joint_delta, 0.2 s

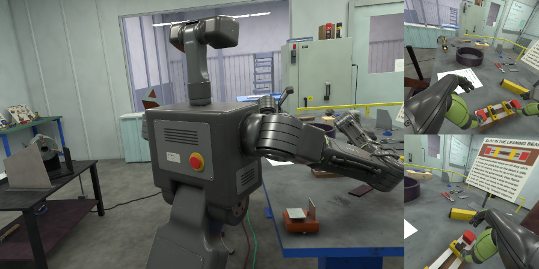R joints 58 37 -48 86 21 -67 78, 687 -263 1021, 43 20 -88, 79 -56 25, 63, tips 15 8 124, 24 86 125, 6 86 125, -10 40 66, -22 39 59. L joints 78 14 -72 99 28 -86 126, 576 -69 1104, 39 -59 -71, -83 -55 1, 63, tips 15 -8 124, 24 -85 126, 6 -86 125, -10 -40 66, -22 -39 60. Torso joints 458. Base. Camera -545 -491 1382, 74 64 -22, 64 -77 -9

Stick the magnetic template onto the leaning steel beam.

R527505463484520518425499t500500500i500500500m500499500 L486496490492483512506500 T502
